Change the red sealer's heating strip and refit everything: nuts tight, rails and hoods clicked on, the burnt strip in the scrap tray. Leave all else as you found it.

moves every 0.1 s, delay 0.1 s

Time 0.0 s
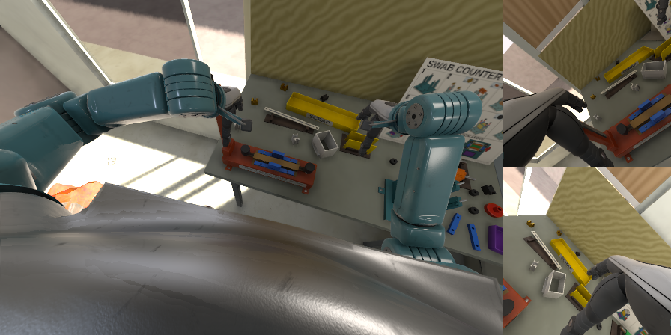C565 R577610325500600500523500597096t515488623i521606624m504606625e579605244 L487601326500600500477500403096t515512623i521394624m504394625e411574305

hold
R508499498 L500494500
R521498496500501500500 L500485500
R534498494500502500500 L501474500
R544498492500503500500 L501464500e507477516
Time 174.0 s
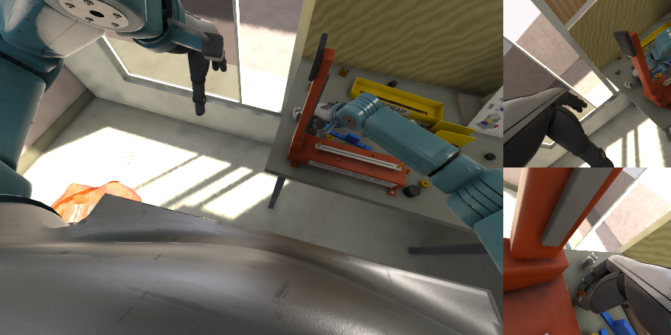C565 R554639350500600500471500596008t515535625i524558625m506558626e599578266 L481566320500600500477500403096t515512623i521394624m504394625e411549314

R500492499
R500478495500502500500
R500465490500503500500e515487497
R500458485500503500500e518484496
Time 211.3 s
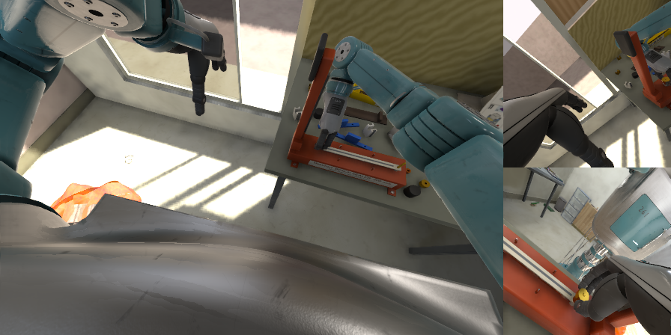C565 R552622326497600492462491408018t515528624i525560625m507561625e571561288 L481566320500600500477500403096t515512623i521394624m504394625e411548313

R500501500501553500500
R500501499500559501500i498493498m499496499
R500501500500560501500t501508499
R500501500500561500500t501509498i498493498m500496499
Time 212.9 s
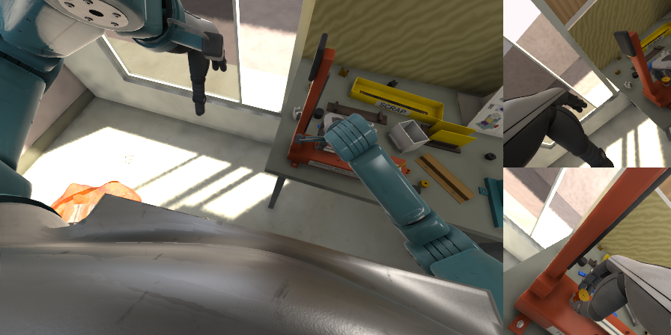C565 R552622327504600507545492589018t514527624i524559625m507560625e589599248 L481566320500600500477500403096t515512623i521394624m504394625e411548314

R499500500500517499500
hold
Rt503509499m499497499
Rt502506499i499496499m500498499
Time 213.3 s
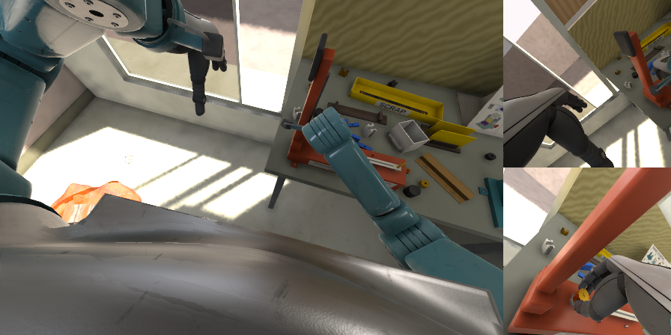C565 R552622326506600506566491575018t515527624i524560625m507561625e579601252 L481566320500600500477500403096t515512623i521394624m504394625e411548314

R500500500500503500500t501502500i500498500m500499500
R500500500500507500500t500500499i500501500m501500500
R500500500500503500500t500499500m500501500
R500500500500495500500t500498500i500502500m500502500
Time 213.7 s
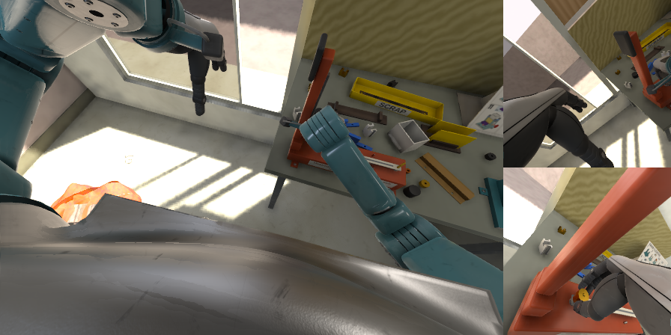C565 R552622326506600506570491571020t514526624i524561626m507562625e577601253 L481566320500600500477500403096t515512623i521394624m504394625e411548313

R500501500500475500500t500498500i500502500m500502500
R500501500500455500500t500496500i500505500m500505500
R501500500500443500500t501496500i500508500m500507500e560481478
R500500499501440500500t501499500
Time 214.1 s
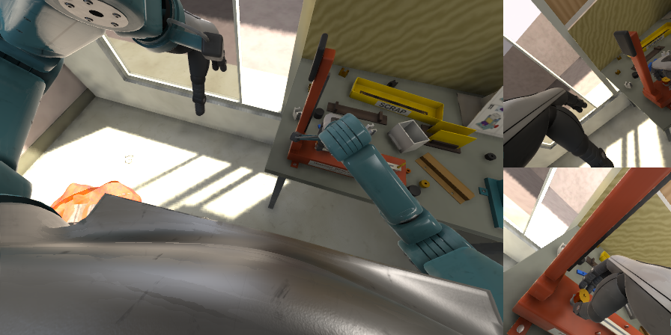C565 R552622327503600508531491595027t514523624i524564626m507565625e587600249 L481566320500600500477500403096t515512623i521394624m504394625e411549313

R500500499504443501500t501501500
R500500498505446503500
R502499499505449504500
R503499500503453503500
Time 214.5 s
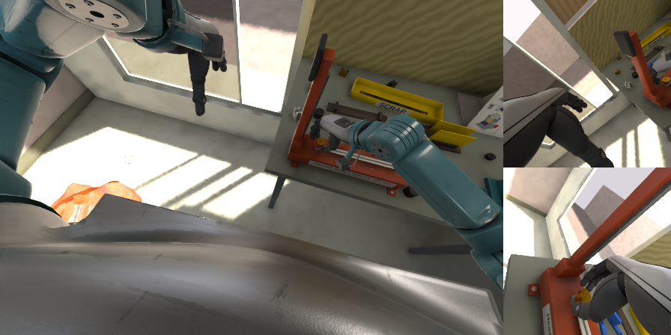C565 R552623326494599512452487587032t515523624i524570626m507570625e609587243 L481566320500600500477500403096t515512623i521394624m504394625e411549313

R503499502501456502500
R502499502500455502500
R500499502500452501500
R499499502500448501500
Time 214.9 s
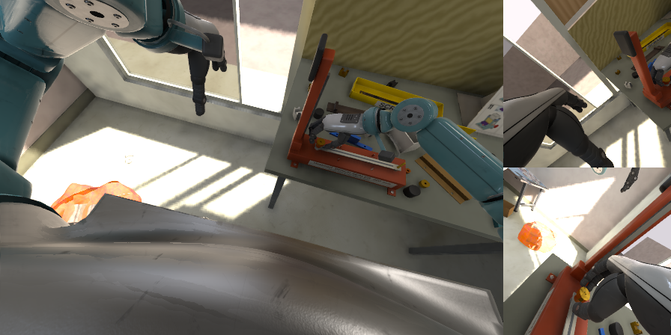C565 R553623326485599506409484539032t515523624i524570626m507570625e613577251 L481566320500600500477500403096t515512623i521394624m504394625e411549313

R499499501500444501500
R499499501500441499500
R498499500502440495500
R498499500503440493500
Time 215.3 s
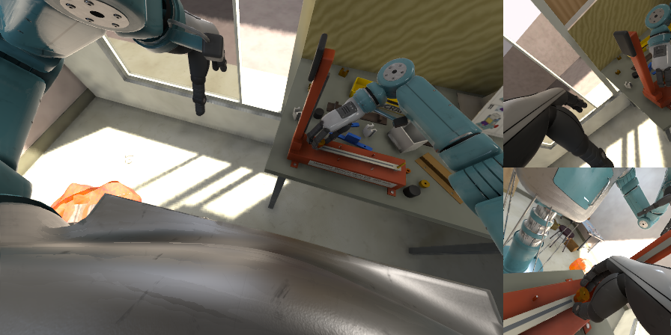C565 R552622326485599494410484460032t515523624i524570626m507570625e597572272 L481566320500600500477500403096t515512623i521394624m504394625e411549313

R499499499503441494500
R500498499502452496500
R501499500501474498500
hold
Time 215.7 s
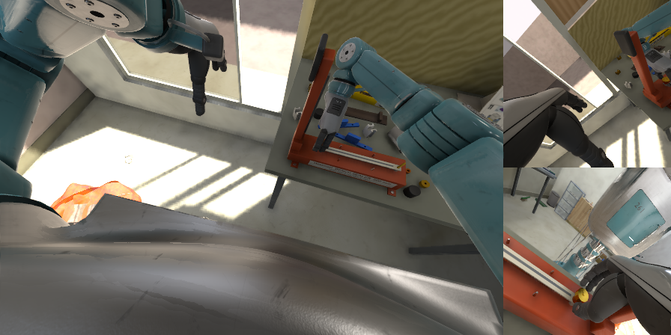C565 R552622326496600492461491409032t515523624i524570626m507570625e573562287 L481566320500600500477500403096t515512623i521394624m504394625e411549313

R501501500500499499500
hold
hold
Rt500505500i500494500m500495500
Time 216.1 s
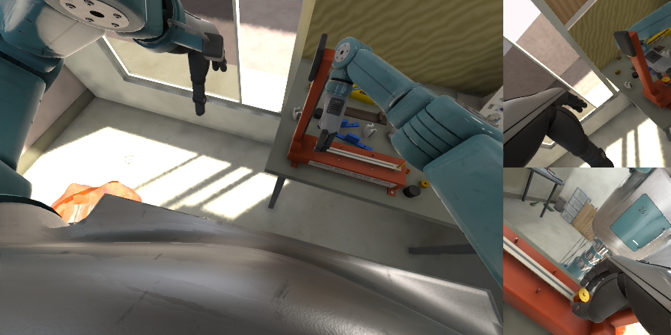C565 R552622326497600491463491407032t515523624i524570626m507570625e571561288 L481566320500600500477500403096t515512623i521394624m504394625e411549313

hold
Rt500505500i500494500m500495500
Rt500501500i500493500m500494500
Rt500499500i500494500m500494500
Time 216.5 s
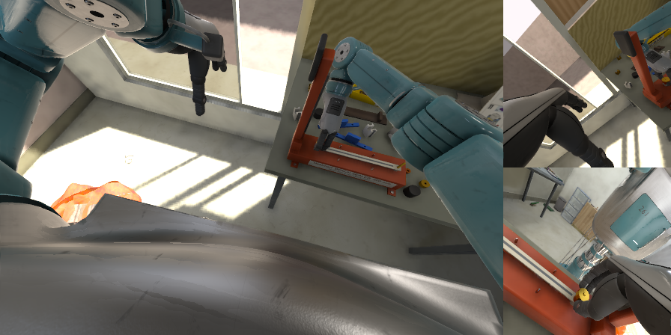C565 R552622326497600492463491407022t515527624i524564626m507565625e571561288 L481566320500600500477500403096t515512623i521394624m504394625e411549313

Ri500493500m500494500
Rt500504499i499497499m500499499
Rt500509498i499497498m499498498
Rt501513497i498496497m499497497
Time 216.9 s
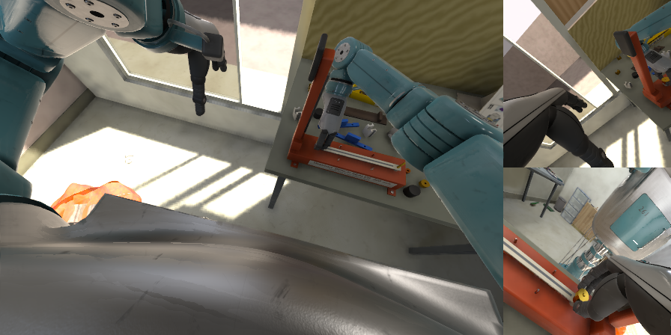C565 R552622326497600491463491407020t515526624i524560626m507562626e571561288 L481566320500600500477500403096t515512623i521394624m504394625e411549314

Rt501510498i499495498
R500500500500511500500t500507499i499495499m500497499
R500500500501533500500
R500501500501551500500e561521472
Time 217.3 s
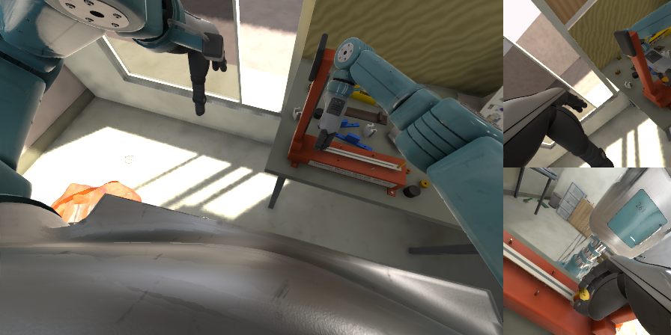C565 R552622326496600492452491413018t515528624i524561626m506561625e573562287 L481566320500600500477500403096t515512623i521394624m504394625e411549313

R500501500500559500500t501508498
R500500500500560501500t502508498i499494498m500497499
R500500500500560501500t502510498
R500500500501558501500e543514450
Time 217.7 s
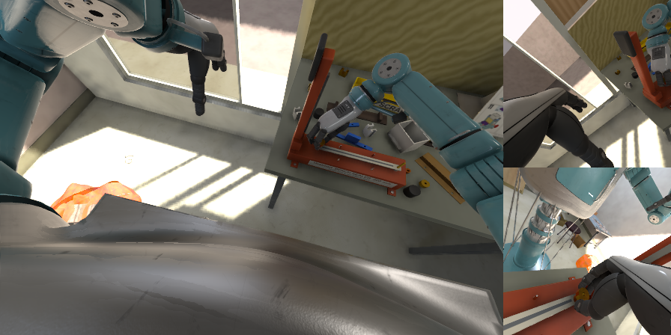C565 R552622326493600498403493478017t514529624i525561626m506561625e597571272 L481566320500600500477500403096t515512623i521394624m504394625e411549313

R500500500501555501500i498494498
R499500500500553501500
R498500500500551501500e507522465
R499501500501549501500e493532470
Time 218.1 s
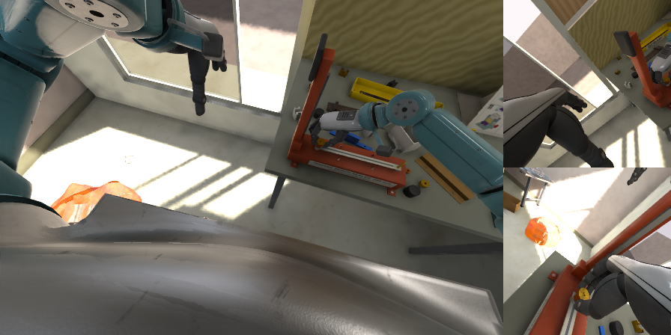C565 R552622326494600504416493554017t514529624i524561626m506561625e612576254 L481566320500600500477500403096t515512623i521394624m504394625e411549313

R499501500501552501500
R499500501500555500500
R499500501500557500500t504510497
R500500502501559500500
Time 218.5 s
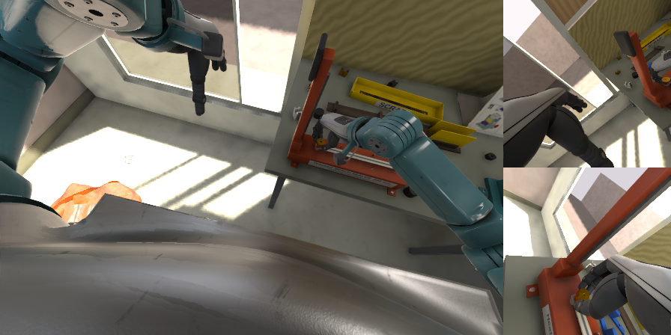C565 R552622326499600507477492597017t514529624i524560626m506561625e607589245 L481566320500600500477500403096t515512623i521394624m504394625e411548314

R500500502501560500500
R500500501500560499500
R499500500500546499500
R499499500500522499500
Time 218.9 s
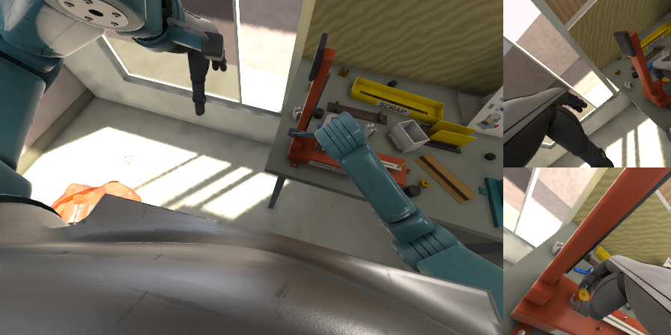C565 R553622326504600507557492581017t515528624i524560625m506561625e584600249 L481566320500600500477500403096t515512623i521394624m504394625e411548314

hold
hold
R499500501499501499500
R500500501499504499500t501505499i500498499m500499499
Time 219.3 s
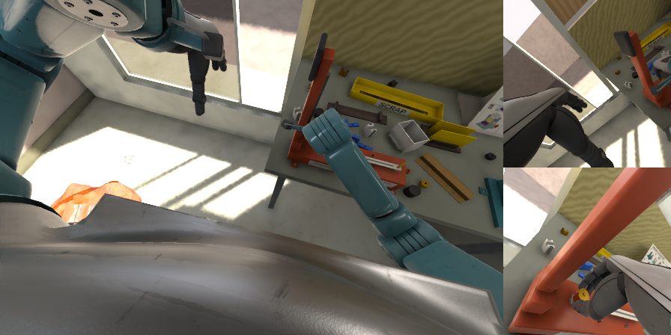C565 R552622326506600507566491575017t515528624i524560625m506561625e578601251 L481566320500600500477500403096t515512623i521394624m504394625e411548313

R500500500500506500500t500499500i500501500m500501500
R500500500500501500500
R500500500499492500500t501499500i500502500m500502500
R500500501499471500500t501498500i500502500m500502500e531495489
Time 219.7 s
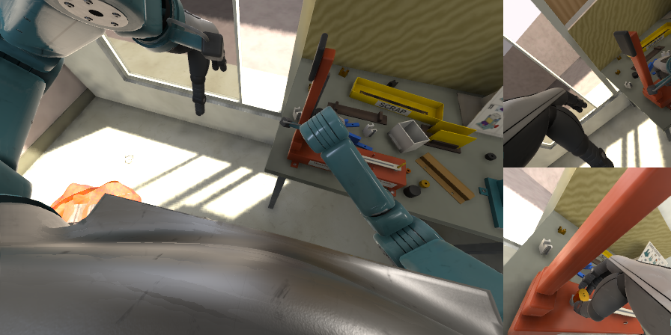C565 R553622326506600507568491573020t514526624i524561625m506562625e577601252 L481566320500600500477500403096t515512623i521394624m504394625e411548313

R500501501500452500500t500497500i500504500m500504500
R501501499501442500500t500495500i500508500m500507500
R500501498502441500500t500495500
R500500498503443501500t500498500
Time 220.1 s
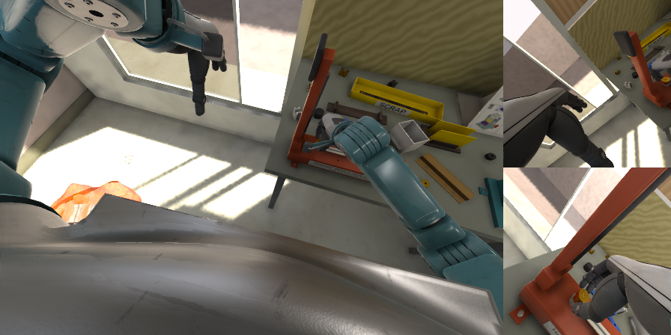C565 R552622327502600509506491599030t515522624i524567625m506567625e594597246 L481566320500600500477500403096t515512623i521394624m504394625e411549313

R500500498505446503500t500502500
R502500499504450504500
R503500500502454503500
R502500502501456502500t500501500
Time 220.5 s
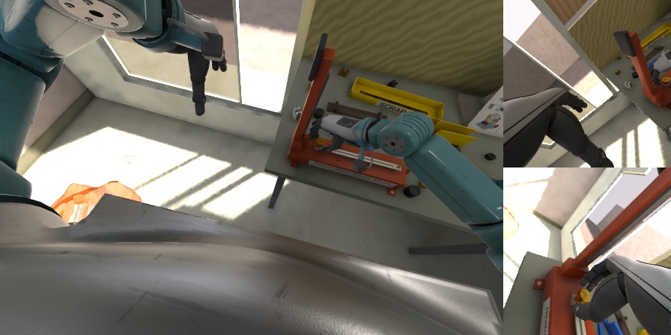C565 R552622326491599512436485575032t515523624i524570625m506570625e612584243 L481566320500600500477500403096t515512623i521394624m504394625e411549314

R501500502500454501500
R500499502499451501500
R499498502499447501500
R499499501500444501500
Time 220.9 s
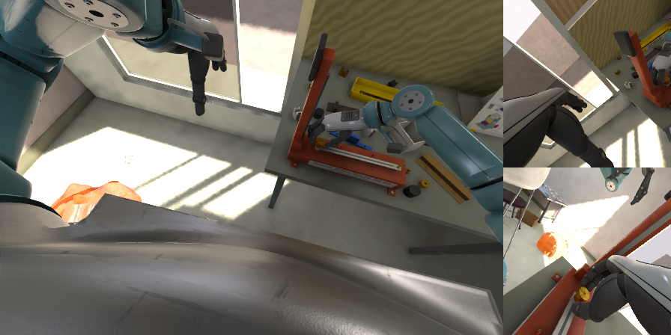C565 R552622326484599503403484517032t515523624i524570625m506570625e610577256 L481566320500600500477500403096t515512623i521394624m504394625e411548313

R498500500501441498500
R498500500502440494500
R499499500503440493500
R500499499503441495500
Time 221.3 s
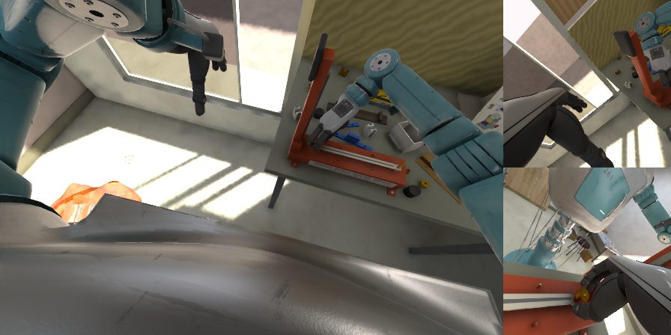C565 R552622326490599493423488437032t515523624i524570625m506570625e590569278 L481566320500600500477500403096t515512623i521394624m504394625e411548313

R500499499501456497500
R500499500500479498500
R501500500500494498500
hold
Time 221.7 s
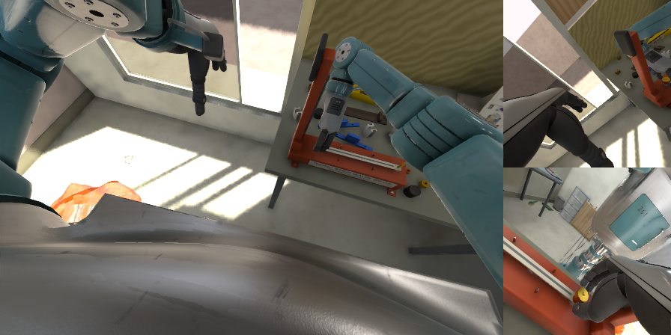C565 R552622326496600491463491408032t515523624i524570625m506570625e571561288 L481566320500600500477500403096t515512623i521394624m504394625e411548313

hold
R500500500
Rt500503500i500496500m500497500
Rt500505500i500495500m500496500
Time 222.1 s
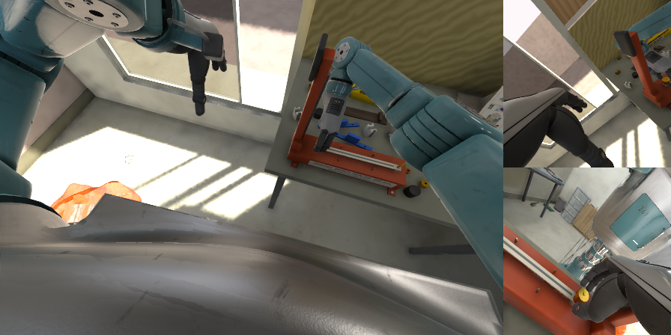C565 R552622326497600491463491407032t515523624i524570625m506570625e570561288 L481566320500600500477500403096t515512623i521394624m504394625e411548313

Ri500495500m500496500
Rt500504500i500495500m500496500
Rt500501500i500495500m500496500
Rt500499500i500495500m500496500
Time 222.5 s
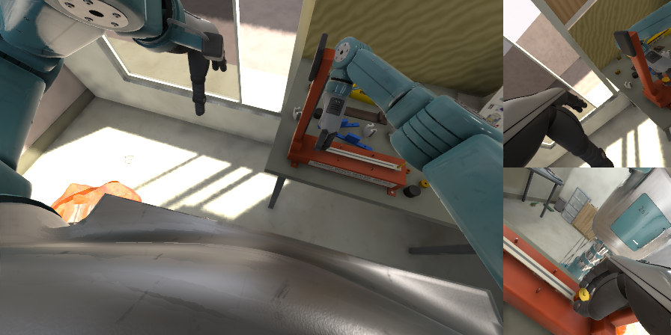C565 R552622326497600491463491407022t515527624i524564626m506565625e570561288 L481566320500600500477500403096t515512623i521394624m504394625e411548313

Ri500494500m500496500
Ri500499500m500496500
Rt500504499i499497499m500499500
Rt501510498i499495498m500497498
Rt501515496i498492497m500495497
Rt501512498i499493498
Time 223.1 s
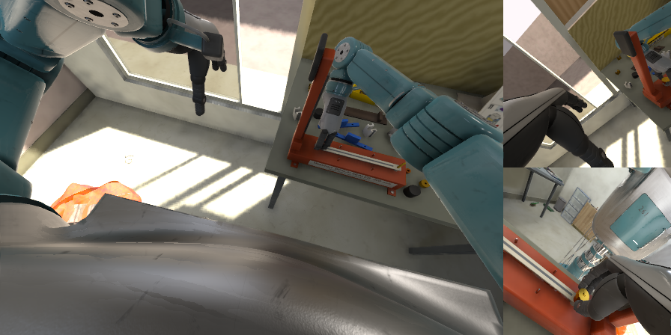C565 R552622326497600491463491407018t515528624i524561626m506562625e570561288 L481566320500600500477500403096t515512623i521394624m504394625e411548313

R500500500500505500500t501512497
R500501500501526500500
R500501500501548500500t502512497i498493498m499494498e558519475
R500501500500558501500
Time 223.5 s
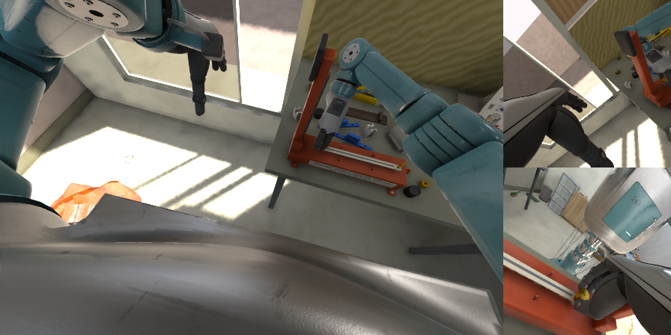C565 R552622326496600493441492419017t515529624i525561626m507562625e576563286 L481566320500600500477500403096t515512623i521394624m504394625e411548313

R500501500500560501500t502513496i498491497
R500500500500560501500t502515496i498490497m500493498
R500500500501560501500t502516495m500493497
R500501500501558501500e538510452
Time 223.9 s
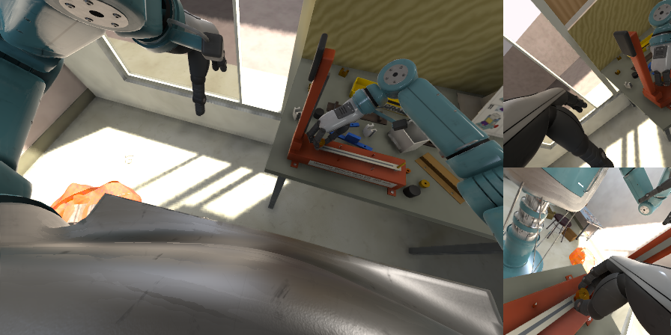C565 R552622326493600499401493492017t515529624i524560626m506561625e601573269 L481566320500600500477500403096t515512623i521394624m504394625e411549313

R499501500501555501500e527509458
R499501500500553501500e508523462
R499500500500552501500e495530468
R500501501501553500500
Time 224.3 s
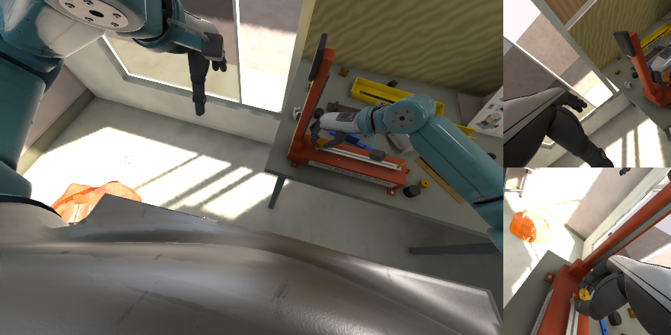C565 R552622326494600505425493566017t514529624i524560626m506561625e611580250 L481566320500600500477500403096t515512623i521394624m504394625e411549313

R500501501501555500500
R500500501501558500500
R501500502501560499500
R501500502500561499500
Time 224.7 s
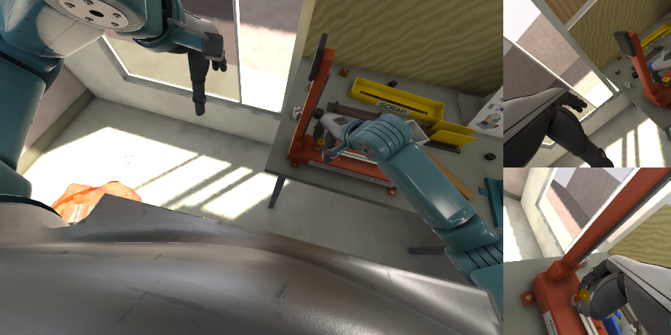C565 R552622326499600508496492600016t512529624i524559626m506561625e602593244 L481566320500600500477500403096t515512623i521394624m504394625e411549314

R501500501500561499500t507517495
R501500500500548499500e455508523
R501499500500525499500t510517496i498493497
hold
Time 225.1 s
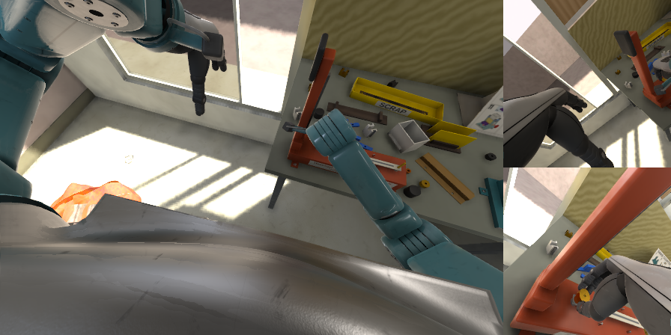C565 R552622326505600507564492577016t511529624i524559626m506561625e580601251 L481566320500600500477500403096t515512623i521394624m504394625e411548313

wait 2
Rt503509498i499496499m500496499
Rt499500500i500499500m500499500
Rt500499500i500501500m500501500
Rt500499500i500502500m500502500
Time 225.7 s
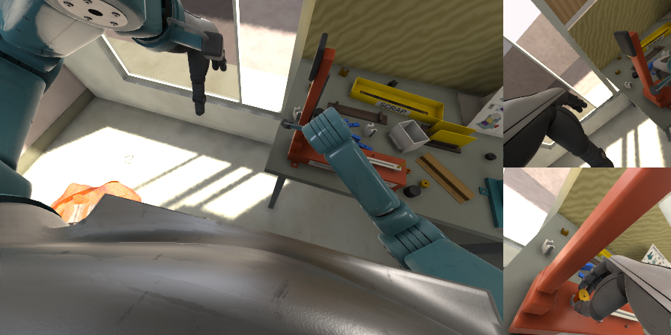C565 R552622326506600507566491575019t513527624i524560626m506561625e579601252 L481566320500600500477500403096t515512623i521394624m504394625e411548314

Rt500499500i500502500m500503500
Rt500498500i500503500m500503500
Rt501493500i500510500m500508500
Rt502493500i500510500
Rt502497500m500506500
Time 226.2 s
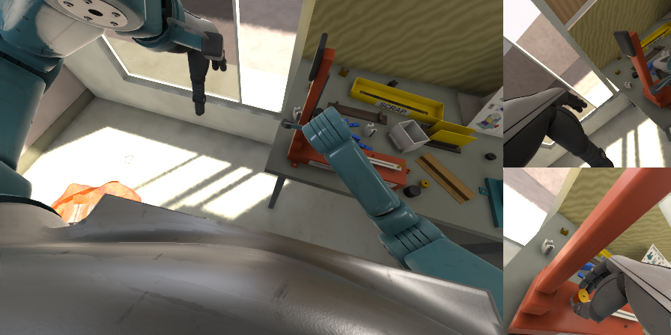C565 R553622326506600506566491575026t513524624i524564626m506566625e579601252 L481566320500600500477500403096t515512623i521394624m504394625e411548313

Rt502501500
hold
hold
R500494500
R500481500
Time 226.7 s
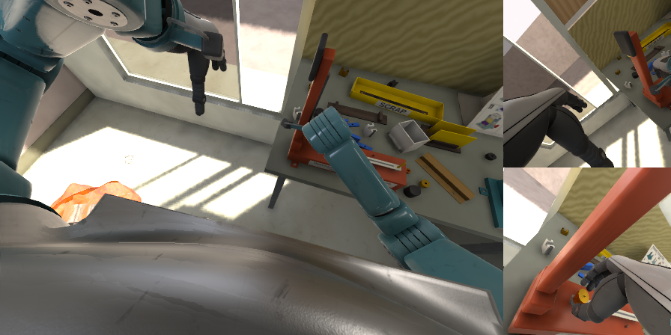C565 R552622326506600506566491575035t515521624i524572626m506571625e579601252 L481566320500600500477500403096t515512623i521394624m504394625e411548313

R508475498500499500500
R524478494499496500500
R539485491499494501500
R548491488499494501500e541492478
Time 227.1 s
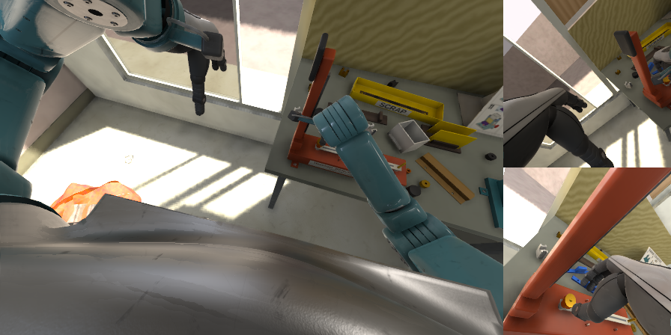C565 R557613325506600506564492577035t515521624i524572626m506571625e582599253 L481566320500600500477500403096t515512623i521394624m504394625e411548313

R552494488499494501500
R553496488498493500500
R553499488498493500500
R553501488499494501500
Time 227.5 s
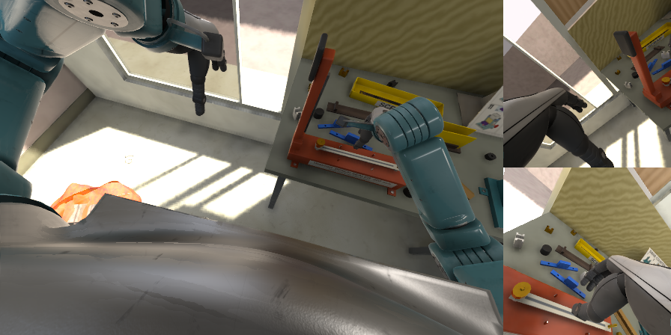C565 R578611320504600505556494583035t515521624i524572626m506571625e599595243 L481566320500600500477500403096t515512623i521394624m504394625e411549313

R553503488499494501500
R553505489499494501500
R552509490499494501500
R551513490499494500500
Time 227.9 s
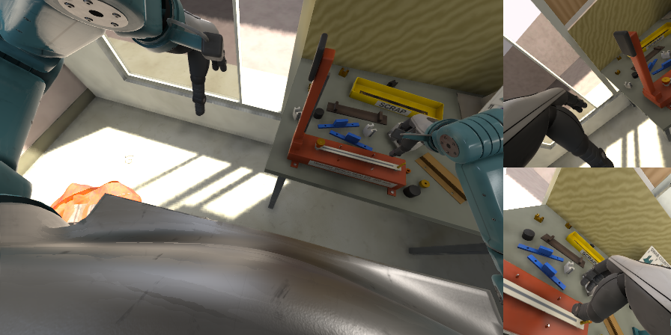C565 R601612315502600503548496588035t515521624i524572626m506571625e613588228 L481566320500600500477500403096t515512623i521394624m504394625e411549313

R547521491499494500500
R541530492499494500500
R531536495499494500500
R518537497499494500500
